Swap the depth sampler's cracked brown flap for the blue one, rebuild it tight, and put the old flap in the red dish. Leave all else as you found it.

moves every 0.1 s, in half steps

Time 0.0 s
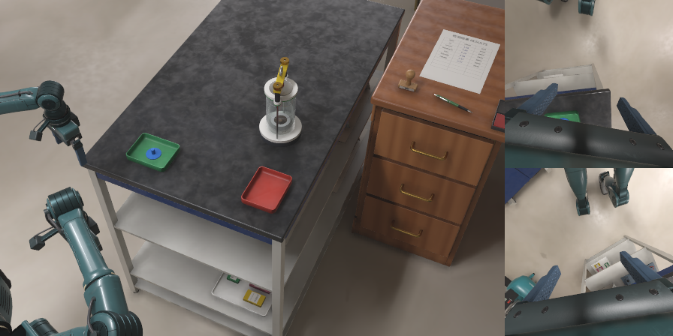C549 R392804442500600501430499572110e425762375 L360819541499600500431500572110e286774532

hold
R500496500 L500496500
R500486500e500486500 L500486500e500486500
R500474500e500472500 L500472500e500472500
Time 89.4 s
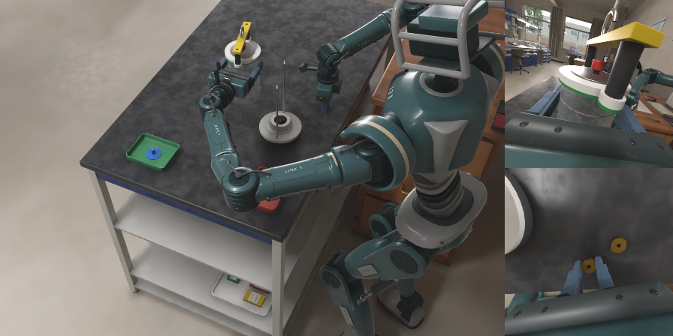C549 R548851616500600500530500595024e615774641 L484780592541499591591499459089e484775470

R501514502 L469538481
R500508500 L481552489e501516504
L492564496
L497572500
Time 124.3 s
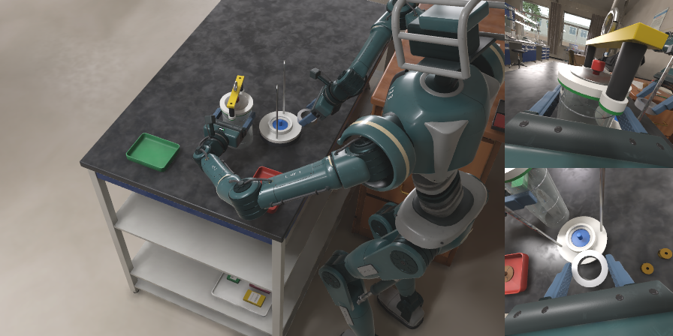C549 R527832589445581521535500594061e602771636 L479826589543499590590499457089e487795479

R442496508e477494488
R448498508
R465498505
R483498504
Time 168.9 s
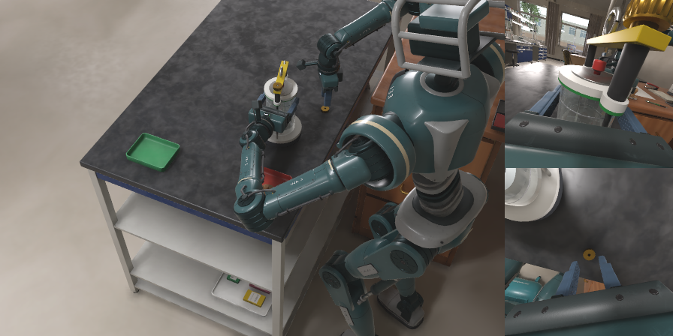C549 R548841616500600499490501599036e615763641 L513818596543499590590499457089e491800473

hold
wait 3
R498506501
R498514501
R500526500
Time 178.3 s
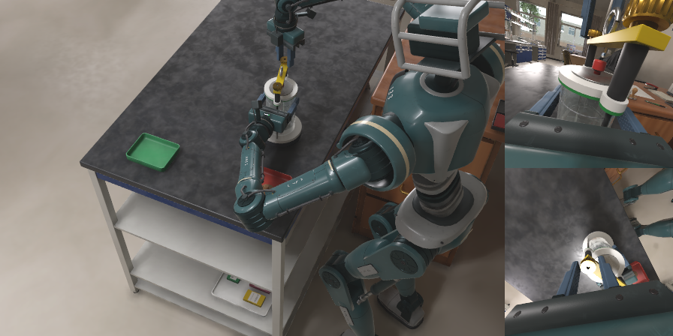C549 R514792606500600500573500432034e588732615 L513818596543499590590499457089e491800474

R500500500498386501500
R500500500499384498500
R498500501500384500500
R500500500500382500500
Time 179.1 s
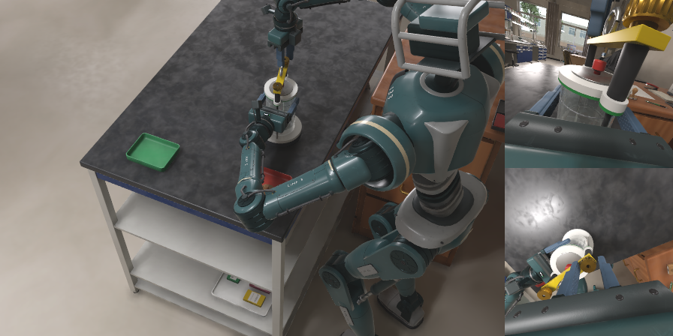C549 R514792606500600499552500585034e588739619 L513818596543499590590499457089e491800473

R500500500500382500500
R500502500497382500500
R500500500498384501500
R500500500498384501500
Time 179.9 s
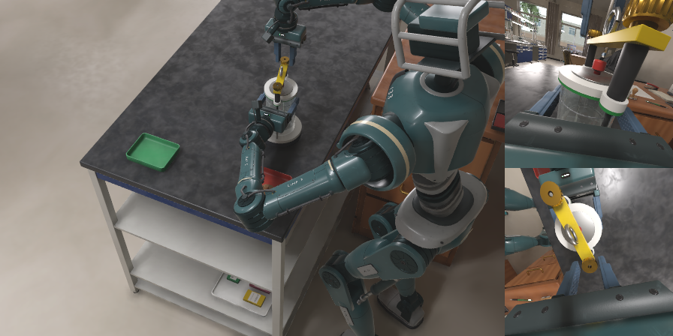C549 R514792606500600500405500532034e587745621 L513818596543499590590499457089e491800473

R500500500499382498500
R500500500499382498500
R500502500498384501500e498500501
R500502500498384501500
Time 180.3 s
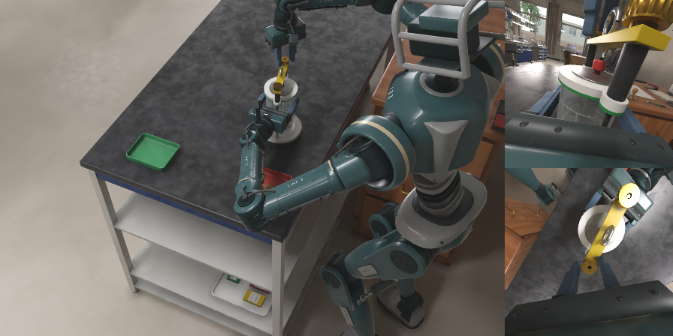C549 R514792606500600500416500446034e587747622 L513818596543499590590499457089e491800473

R498500501500382500500
R498500501500390500500
R500500500499434498500
R500500500500486500481
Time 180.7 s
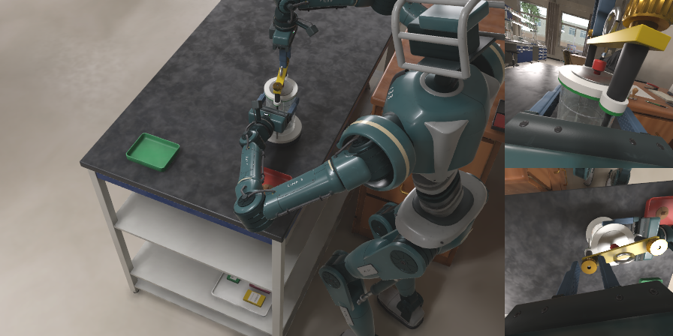C549 R514792606500600500474500404034e587748622 L513818596543499590590499457089e491800473

R499500498500546500500
R500500500502594499500
R500500500502614499500
R501500502503618500500
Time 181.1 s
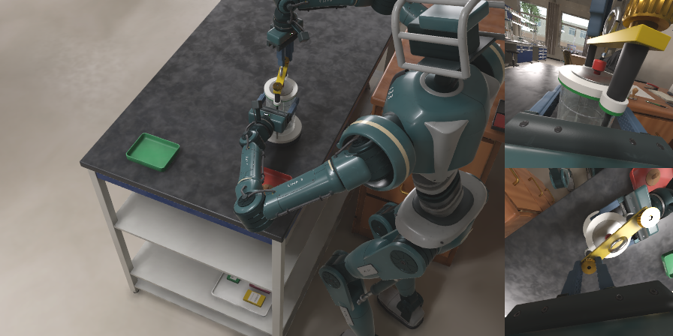C549 R514792606500600500425500433024e587747621 L513818596543499590590499457089e491800473

R501500502503618500500
R501500502502616499500
R501500502502616499500
R502500503502618499500e502484496
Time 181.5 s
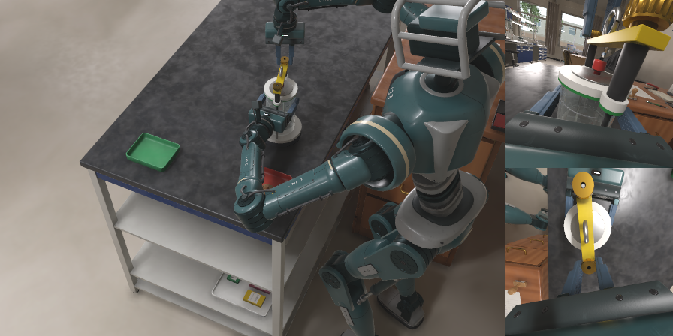C549 R513792606500600500401500516024e587746621 L513818596543499590590499457089e491800473

R502500503502618499500
R504500502502618499500
R504500502502618499500
R504500502502616499500
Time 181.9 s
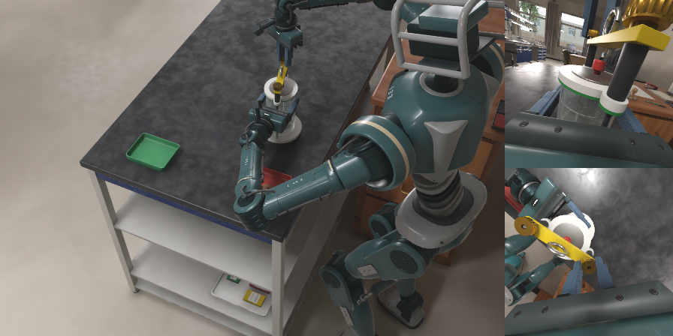C549 R513792606499600499452500588024e587743621 L513818596543499590590499457089e490800474

R506500501502616499500
R504500499503618498500
R504500499502618496500e498480488
R504500499502616499500
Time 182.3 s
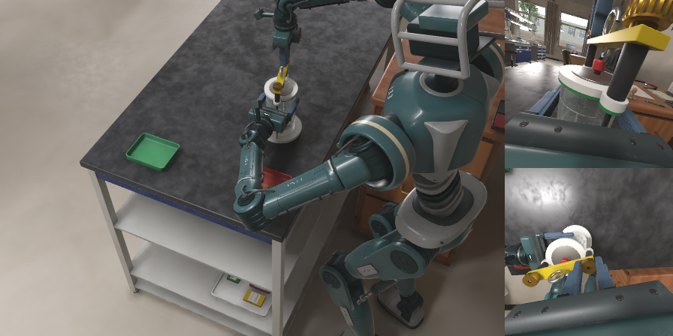C549 R513792606500600500538500592024e588740619 L513818596544499590590499456089e490800474

R503500498502616499500
R503500498500618497500
R503500498500618497500
R503500498502616499500
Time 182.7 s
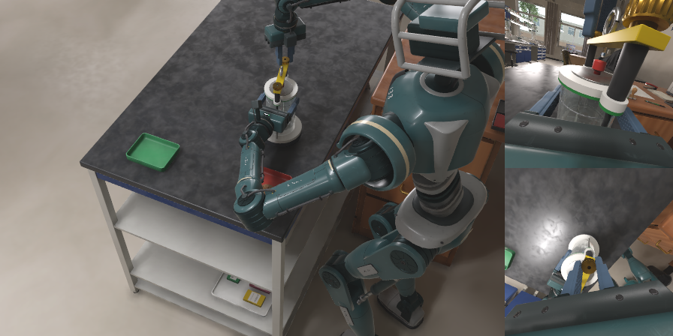C549 R514792606499600500599501517024e588736618 L513818596544499590590499456089e490800474

R502500496502616499500
R502500496500616497500e497478484
R502500496499616498500
R500500497500610500500
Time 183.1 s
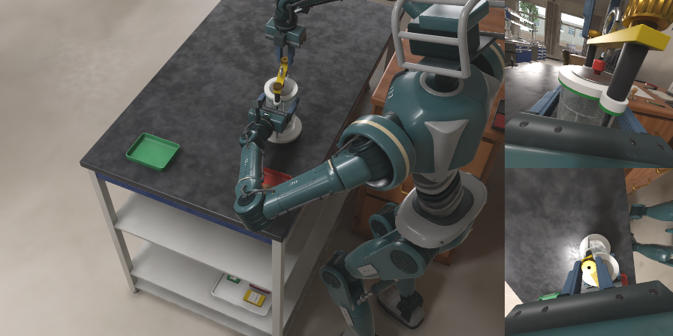C549 R514792606500600500582500443024e588732616 L513818596543499590590499457089e491800474

R500500497500568500500
hold
hold
R500500497500500500500
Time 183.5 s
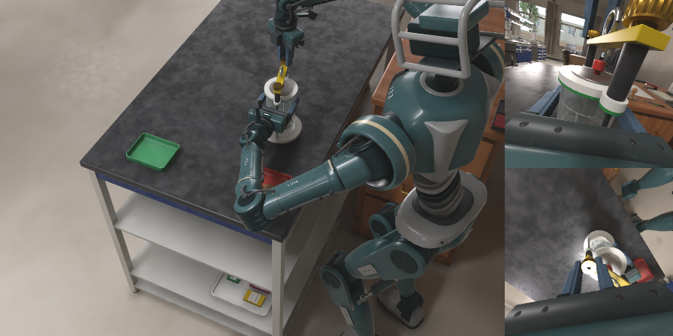C549 R514792606500600500561500421024e588731615 L513818596543499590590499457089e491800474

hold
hold
R500500497499450498510
R500500497499400498500
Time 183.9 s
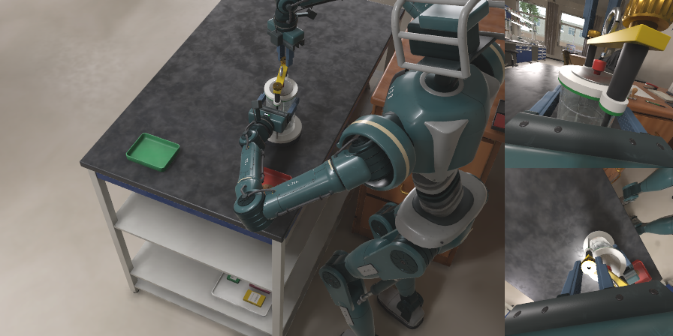C549 R514792606500600500572500430025e588732615 L513818596543499590590499457089e491800474

R500500497500382500500
R500500500498382501500
R498500501497382500500
R500502503499382498500
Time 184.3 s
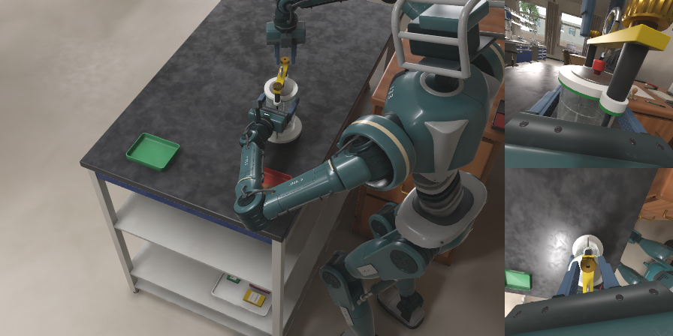C549 R514792606500600500599500513034e588736618 L513818596543499590590499457089e491800474

R500500500500384500500
R500500500498384501500
R500500500498382501500
R500502500500384500500
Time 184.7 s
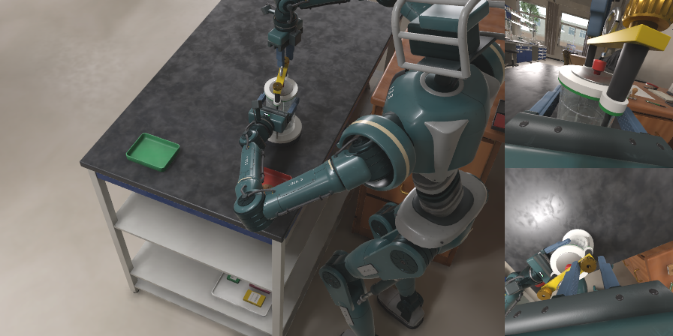C549 R514792606500600500552500586034e588740620 L513818596543499590590499457089e491800474

R500500500500384500500e498506501
R500500500497382500500
R500500500497382500500
R498502501500384500500
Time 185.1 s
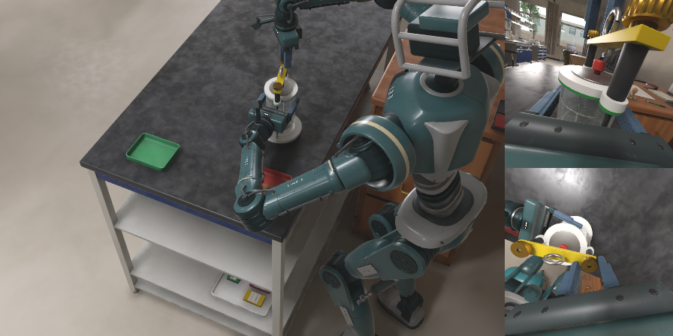C549 R514792606500600500465500594034e588742620 L513818596543499590590499457089e490800474

R497500500500384500500
R499500498499382498500
R500500500497382500500
R500500500498384501500
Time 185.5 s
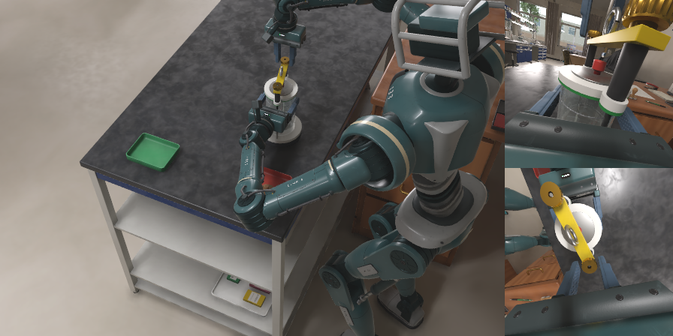C549 R514792606500600500405500532034e587745621 L513818596543499590590499457089e490800474

R500500500500384500500
R500500500500382500500
R500502500497382500500
R500502500499384498500
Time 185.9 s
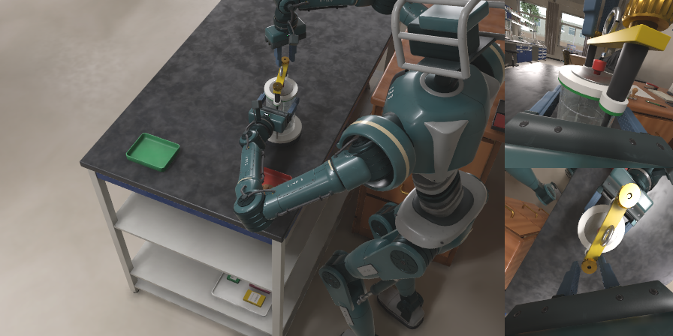C549 R514792606500600500416500446034e587748622 L513818596543499590590499457089e490800474

R500500500500384500500
R500500500500392500500e500500500
R500500500499432498500
R498500501500484500482
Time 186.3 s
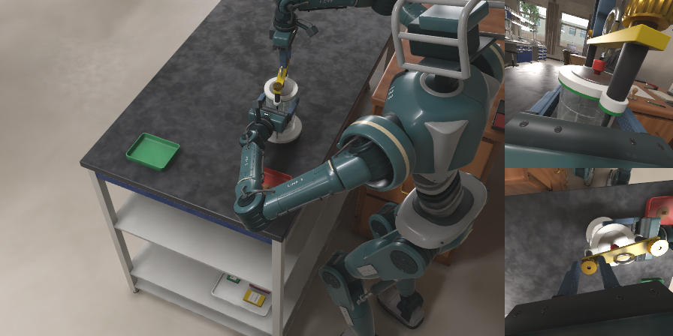C549 R514792606500600500474500403034e586748622 L513818596543499590590499457089e490800473

R498500501500546500500
R500500500500594500500
R500500500502614499500
R500500500502618499500
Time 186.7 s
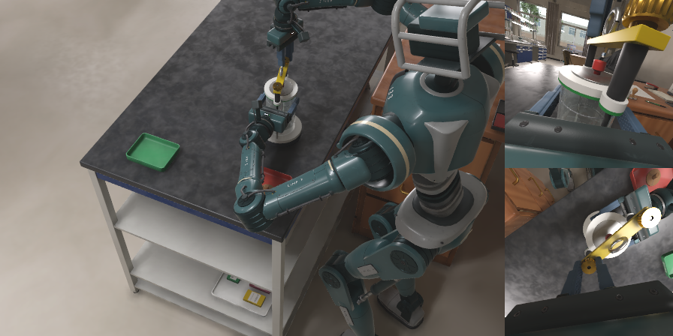C549 R514792606500600500426500433025e587748621 L513818596543499590590499457089e490800473

R500500500503618500500
R501500502503618500500
R501500502502618499500
R501500502502618499500e502484496
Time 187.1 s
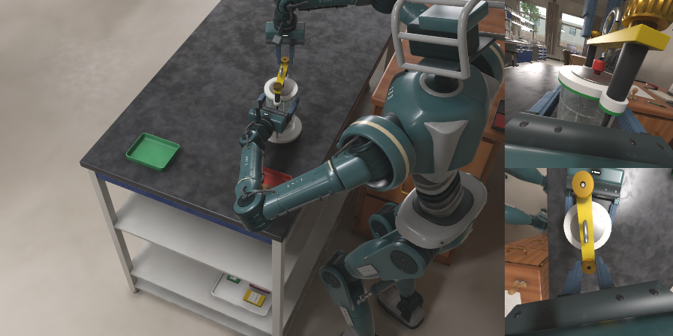C549 R514792606500600500401500517025e587746621 L513818596543499590590499457089e490800474

R501500502502616499500
R503500500502616499500
R503500500502618499500
R503500500502618499500
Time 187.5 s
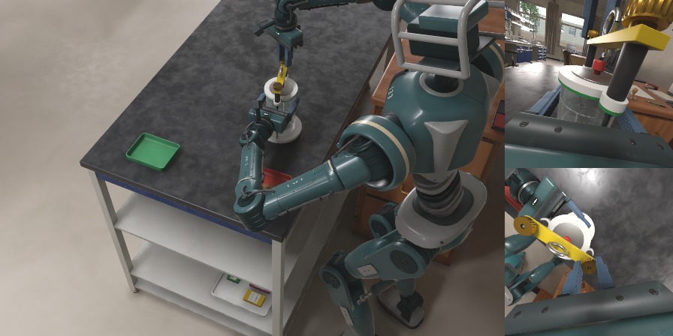C549 R513793606500600499452500588025e587743621 L513818596543499590590499457089e491800474

R503500500502616499500
R503500500503616498500e500480490
R504500499503618498500
R504500499502618499500
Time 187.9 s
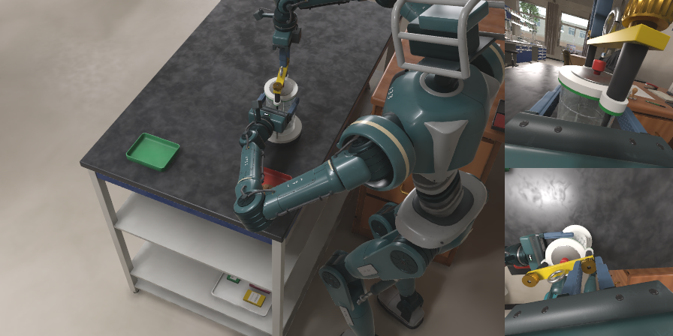C549 R513793606499600500538500592025e588740619 L513818596543499590590499457089e490800474

R503500498502616499500
R503500498502616499500
R503500498502618499500
R503500498500618497500
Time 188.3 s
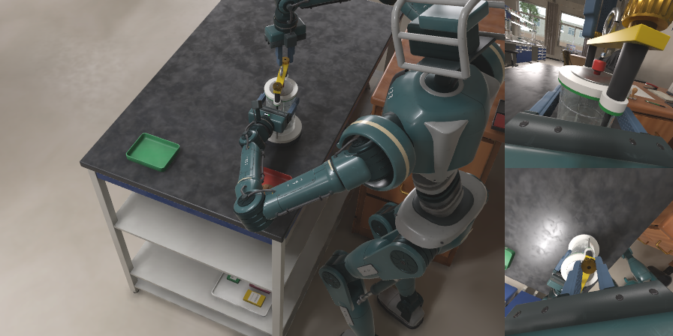C549 R514793606499600500596501528025e588737618 L513818596543499590590499457089e490800474

R502500496500616497500
R500500497500616497500e497480484
R500500497502616499500
R500500497502608499500
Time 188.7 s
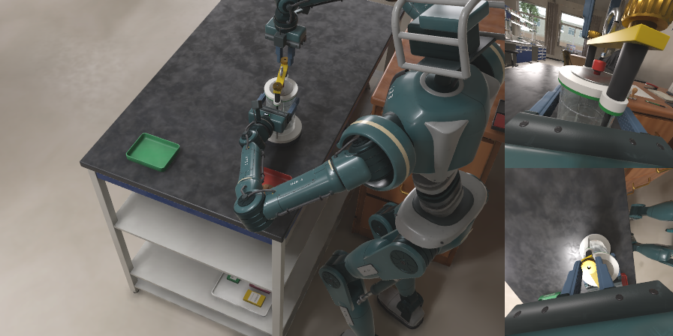C549 R514793606500600500582500443025e588733616 L513818596543499590590499457089e491800474

R500500497500568500500
R500500497500516500510
R500500497499454498509
R500500500499404498500
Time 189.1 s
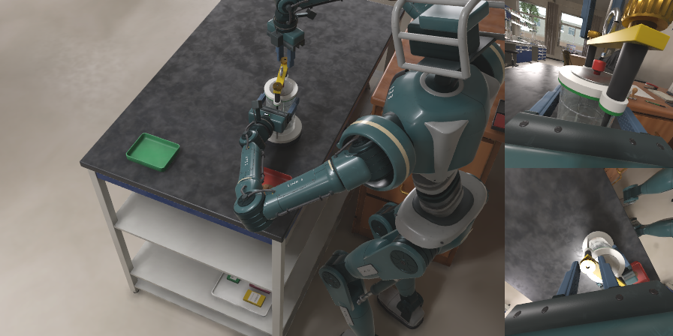C549 R514793606501600500573500432034e588732615 L513818596543499590590499457089e490800474

R500500503498386501500
R498500501498384501500
R500500500498384501500
R500500500500382500500
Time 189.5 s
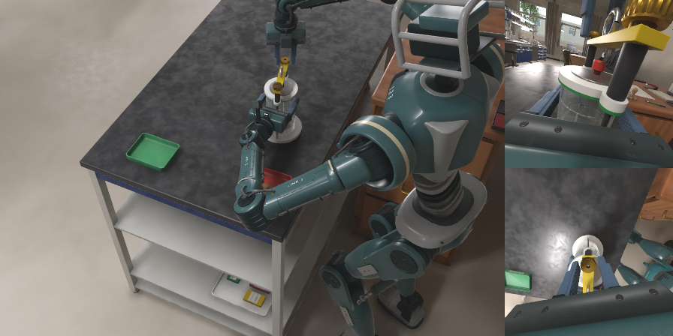C549 R514792606500600500597500524034e588737618 L513818596543499590590499457089e491800473

R498500501500382500500
R498502501499384498500
R500502500497384500500
R500500500498384501500e502508506
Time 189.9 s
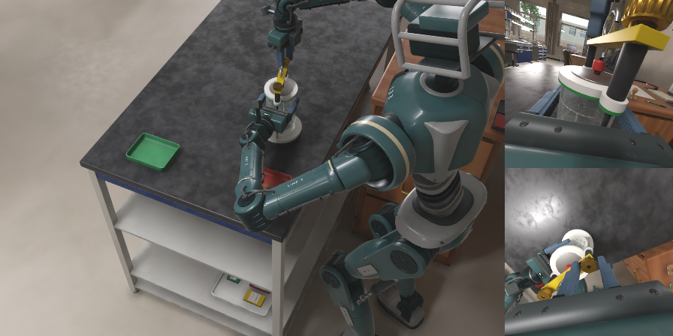C549 R514793606500600500552500585034e588740619 L513818596543499590590499457089e491800473

R500500500498382501500
R500500500500382500500
R500502500499384498500
R500500500499384498500
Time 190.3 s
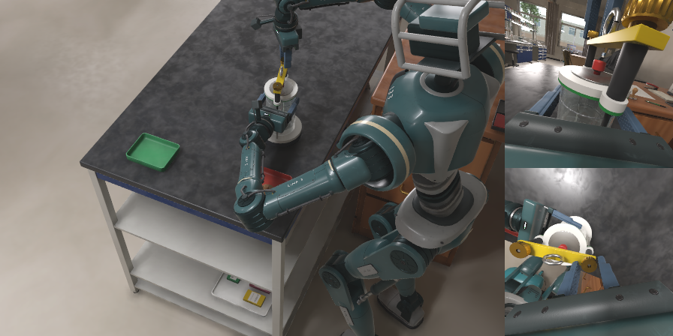C549 R514793606500600500466500594034e587743620 L513818596543499590590499457089e491800473

R499500498498382501500
R498500501498382501500
R498500501500384500500
R499502498499384498500
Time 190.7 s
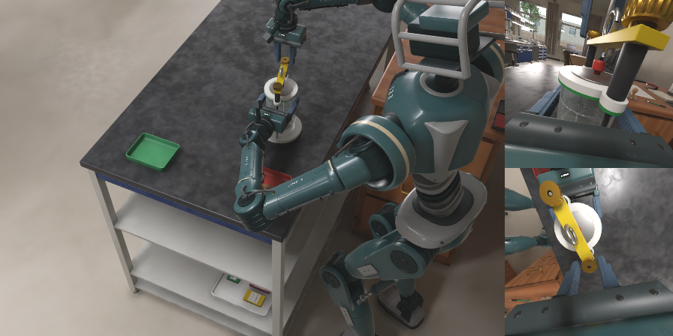C549 R514792606500600500405500532034e587746621 L513818596543499590590499457089e491800473

R500502500499382498500
R500500500497382500500
R500500500498384501500e502502503
R500500500500384500500
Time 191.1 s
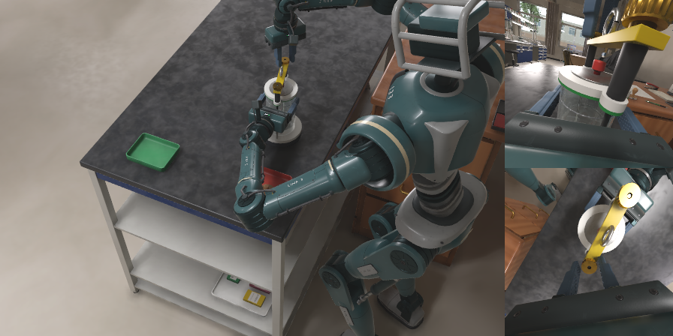C549 R514793606500600500416500446034e587748622 L513818596543499590590499457089e491800473

R500500500500382500500
R500500500499390498500
R500500503499434498500
R499500498500478500500
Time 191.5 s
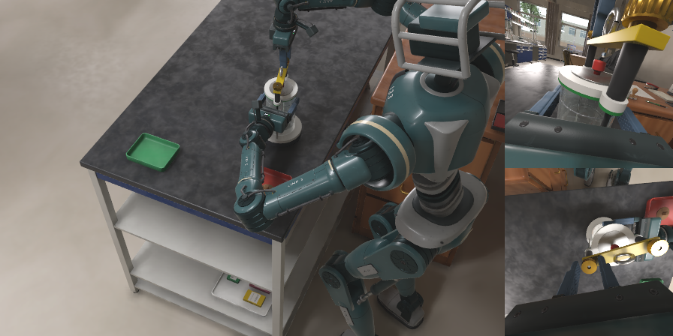C549 R514792606500600500474500404034e586749622 L513818596543499590590499457089e491800473

R499502498
R500500500500500500500
hold
R498500501500500500482
hold
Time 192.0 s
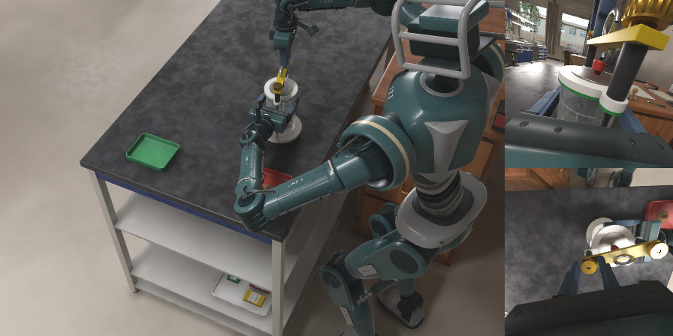C549 R514792606500600500475500403032e586749622 L513818596543499590590499457089e491800473

hold
hold
R500500500500508500500
R500500500500550500500
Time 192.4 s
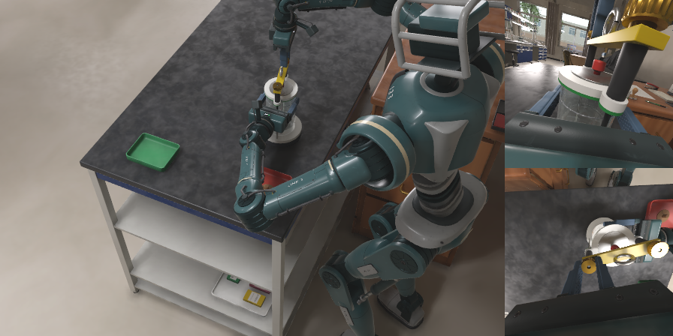C549 R514792606500600500473500404024e586749622 L513818596543499590590499457089e491800473

R500500500500594500500
R500500500500614500500
R500500500501618502500
R500500500503618500500
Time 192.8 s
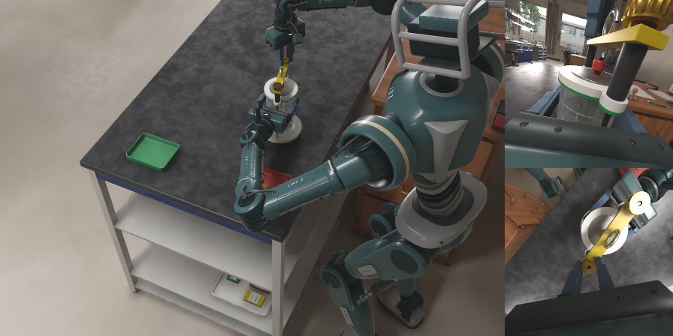C549 R514792606500600500412500452024e587748622 L513818596543499590590499457089e491800473

R500500500502616499500e501484494
R500500500502616499500
R501500502502618499500
R503500500502618499500
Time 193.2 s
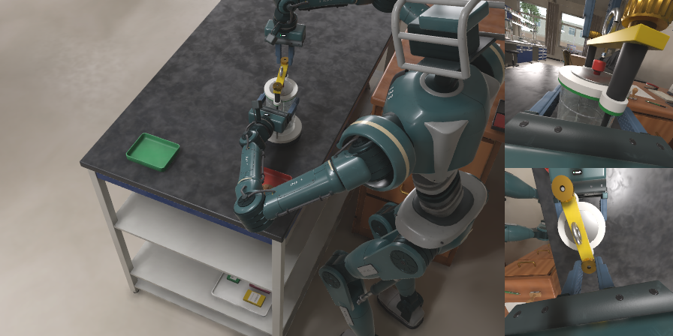C549 R514793606500600500408500538024e587745621 L513818596543499590590499457089e491800473

R503500500502616499500
R503500500502616499500
R503500500502618499500
R503500500502618499500
